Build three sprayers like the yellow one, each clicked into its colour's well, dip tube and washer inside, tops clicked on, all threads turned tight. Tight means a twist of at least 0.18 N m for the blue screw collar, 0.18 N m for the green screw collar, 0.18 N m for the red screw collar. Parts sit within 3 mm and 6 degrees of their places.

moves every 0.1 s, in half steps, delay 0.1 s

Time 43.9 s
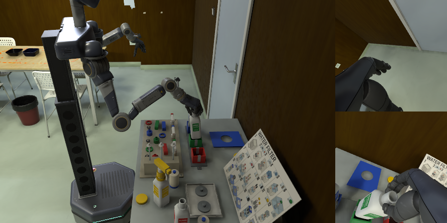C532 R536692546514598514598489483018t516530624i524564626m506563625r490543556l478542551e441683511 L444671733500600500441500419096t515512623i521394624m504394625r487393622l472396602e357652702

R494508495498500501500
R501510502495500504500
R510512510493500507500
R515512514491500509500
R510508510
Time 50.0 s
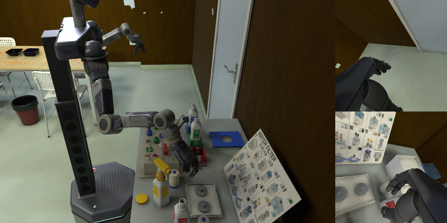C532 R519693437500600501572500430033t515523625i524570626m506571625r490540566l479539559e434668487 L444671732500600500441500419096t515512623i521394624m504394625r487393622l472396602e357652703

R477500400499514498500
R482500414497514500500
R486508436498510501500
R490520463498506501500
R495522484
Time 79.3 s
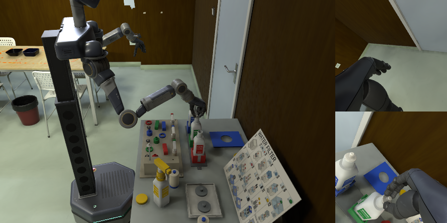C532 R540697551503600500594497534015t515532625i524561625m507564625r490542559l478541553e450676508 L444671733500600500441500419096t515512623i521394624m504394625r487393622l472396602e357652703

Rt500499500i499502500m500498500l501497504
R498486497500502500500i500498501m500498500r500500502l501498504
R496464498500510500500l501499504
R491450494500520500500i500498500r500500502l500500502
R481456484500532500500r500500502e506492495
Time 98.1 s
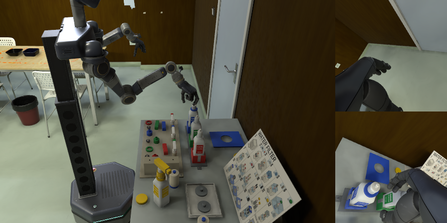C532 R529694577499600498593500462047t515516624i524578625m506578626r490540566l479539559e439679576 L444671733500600500441500419096t515512623i521394624m504394625r487393622l472396602e357652703

R426550445500526500500
R426550445502528499500
R426550445502528499500
R426550445501526502500
R426550445501526502500
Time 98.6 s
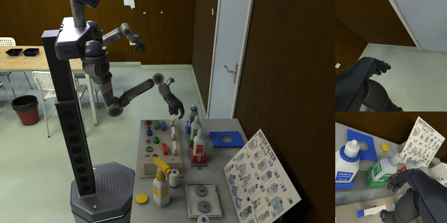C532 R509707563500600498580499440047t515516624i524578625m506578626r490540566l479539559e421691562 L444671733500600500441500419096t515512623i521394624m504394625r487393622l472396602e357652703

R426550445500526500500
R426550445500526500500
R424550446501528502500
R425550448503528500500
R427550447502528499500e468482395
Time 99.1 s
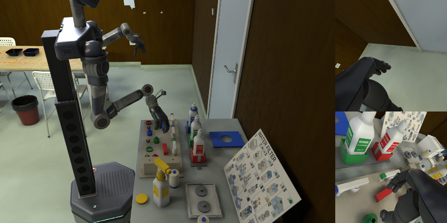C532 R489721548500600499562499422047t515516624i524578625m506578626r490540566l479539559e407694536 L444671733500600500441500419096t515512623i521394624m504394625r487393622l472396602e357652703

R428550446501526502500
R440552455501522502500
R454556467500518500500
R473550480500510500500
R489540491
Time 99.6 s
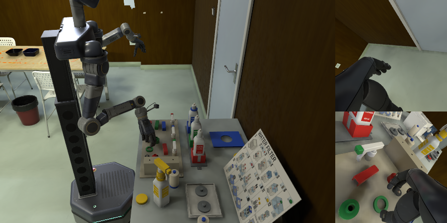C532 R473736536501600499545499411047t515516624i524578625m506578626r490540566l479539559e399689513 L444671733500600500441500419096t515512623i521394624m504394625r487393622l472396602e357652703

R495522496
hold
R499500498
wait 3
R500500500
hold
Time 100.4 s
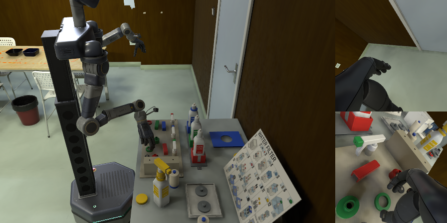C532 R472740536500600499545499410047t515516624i524578625m506578626r490540566l479539559e398688512 L444671733500600500441500419096t515512623i521394624m504394625r487393622l472396602e357652703

R500500500
hold
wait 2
R498514497
R498528497t500504500i500496500m500495500
R498528497t500505500i500495500
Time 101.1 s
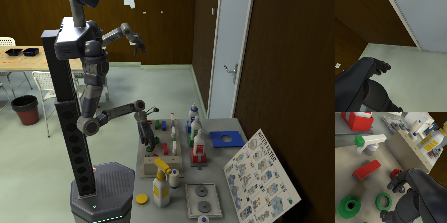C532 R473741536500600499544499410047t515516624i524578625m506578626r490540566l479539559e398688512 L444671733500600500441500419096t515512623i521394624m504394625r487393622l472396602e357652703

R499522498t500505500i500495500m500495500
R499512498t500505500i500495500m500494500
Rt500499500i500495500m500497500
Rt501501500i500499500m500499500
R498504497501502502500t500506499i500498499m500497499r500500499l500500499
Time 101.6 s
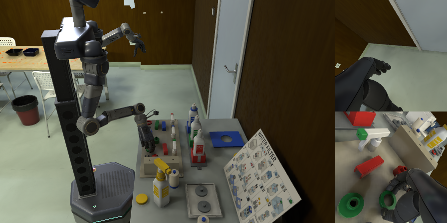C532 R472745536500600500544499410037t515520625i524571626m506572626r490540566l479539559e398688512 L444671733500600500441500419096t515512623i521394624m504394625r487393622l472396602e357652703

Ri500499499m500498499r500500497l500500497
R499504498500500500500t500508499i500497499m500497499
Rt501507499r500500497
R498504497r500500497l501501498
R498502497
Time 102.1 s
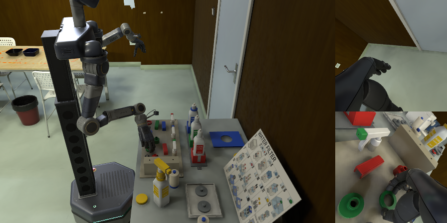C532 R472746536500600500544500410036t514520624i524571625m506572625r490540562l478539556e398688513 L444671733500600500441500419096t515512623i521394624m504394625r487393622l472396602e357652703

R498488497
R500470497500498500500r500501498l500501498e504498492
R507446500500494500500t500505499i499498500r500501499l500500499
R518428504500490500500
R539422506500488500500
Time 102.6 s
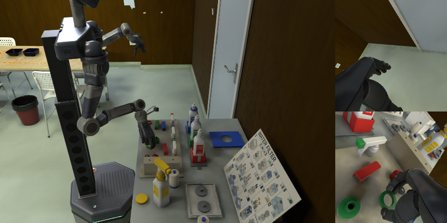C532 R474737536500600500547500412036t515520624i524571625m506572625r490541559l479541554e399688512 L444671733500600500441500419096t515512623i521394624m504394625r487393622l472396602e357652703

R560424511500486500500r500500501l500500501
R573432516500486500500
R581438516499486498500t500506499
R582442515499488498500t500507499r500501499l501500499
R582444515499488498500
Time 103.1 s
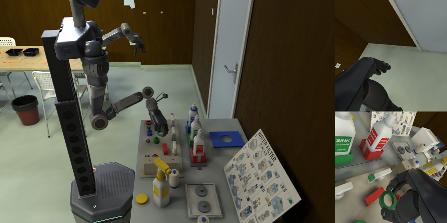C532 R492718541500600500558500418036t515520624i524571625m506572625r490541560l478540555e406694534 L444671733500600500441500419096t515512623i521394624m504394625r487393622l472396602e357652703

R582444515499486498500
R584442513499486498500
R587442514499488498500
R585442515499488498500e584454572
R584442513499486498500
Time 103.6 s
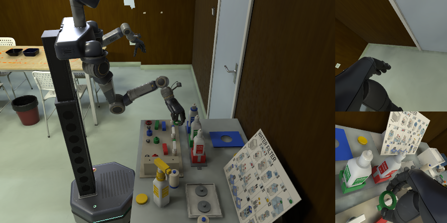C532 R515703546499600500567501426036t515520624i524571625m506572625r490542559l479540554e426689565 L444671733500600500441500419096t515512623i521394624m504394625r487393622l472396602e357652703

R582442515499486498500
R575448512499488498500
R567454511500490497500
R553474508502492499500
R540496508502494499500t500505500
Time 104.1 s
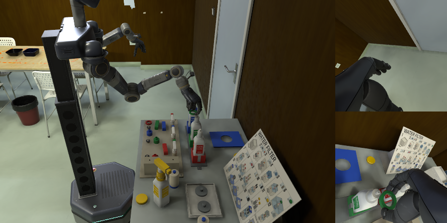C532 R536689550499600499575500434036t515520624i524571625m506572625r490542559l479540554e446675576 L444671733500600500441500419096t515512623i521394624m504394625r487393622l472396602e357652702

R524516502
R510526500r500500501l500500501
R502518499t500505499
hold
R498500497
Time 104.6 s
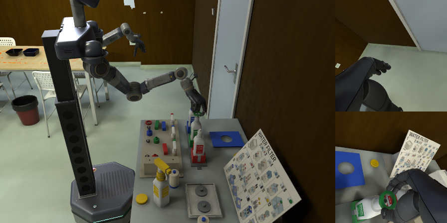C532 R541693551500600500576500435037t515520625i524571625m506572625r490542560l479540554e450673575 L444671733500600500441500419096t515512623i521394624m504394625r487393622l472396602e357652702

R498500497
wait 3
R498500497
hold
hold
R498512497500498497500
R498524497
R496532498500500497500
